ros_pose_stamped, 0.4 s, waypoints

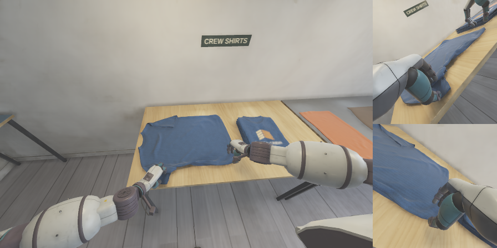R 487 -321 72, 0 0 -100, 100 0 0, 45, tips 21 25 153, 30 90 155, 6 91 155. L 418 110 31, 31 -15 -94, -85 40 -35, 35, tips 21 -31 153, 29 -85 154, 6 -87 154. Base. Head -5 45. Camera 118 -7 744, 70 -6 -71, -9 -100 0
right_pose: {position: {x: 0.4874, y: -0.3206, z: 0.0722}, orientation: {x: 0.707, y: 0.707, z: 0.002, w: 0.000}}
right_gripper: {position: 0.0450}
right_thumb: {thumb_x: 0.0213, thumb_y: 0.0252, thumb_z: 0.1531}
right_index: {index_x: 0.0301, index_y: 0.0904, index_z: 0.1547}
right_middle: {middle_x: 0.0056, middle_y: 0.0906, middle_z: 0.1546}
left_pose: {position: {x: 0.4180, y: 0.1100, z: 0.0309}, orientation: {x: -0.526, y: 0.832, z: -0.150, w: 0.092}}
left_gripper: {position: 0.0345}
left_thumb: {thumb_x: 0.0214, thumb_y: -0.0307, thumb_z: 0.1526}
left_index: {index_x: 0.0293, index_y: -0.0847, index_z: 0.1544}
left_middle: {middle_x: 0.0061, middle_y: -0.0866, middle_z: 0.1541}
base: {forward: 0.0000, left: 0.0000, turn_left: 0.000}
head: {pan: -0.089, tilt: 0.786}

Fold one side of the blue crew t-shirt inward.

right_pose: {position: {x: 0.4874, y: -0.3217, z: 0.0654}, orientation: {x: 0.707, y: 0.707, z: 0.002, w: 0.000}}
right_gripper: {position: 0.0446}
right_thumb: {thumb_x: 0.0212, thumb_y: 0.0253, thumb_z: 0.1531}
right_index: {index_x: 0.0302, index_y: 0.0908, index_z: 0.1547}
right_middle: {middle_x: 0.0055, middle_y: 0.0910, middle_z: 0.1547}
left_pose: {position: {x: 0.4162, y: 0.1110, z: 0.0308}, orientation: {x: -0.541, y: 0.825, z: -0.138, w: 0.087}}
left_gripper: {position: 0.0347}
left_thumb: {thumb_x: 0.0215, thumb_y: -0.0305, thumb_z: 0.1528}
left_index: {index_x: 0.0293, index_y: -0.0843, index_z: 0.1546}
left_middle: {middle_x: 0.0060, middle_y: -0.0865, middle_z: 0.1542}
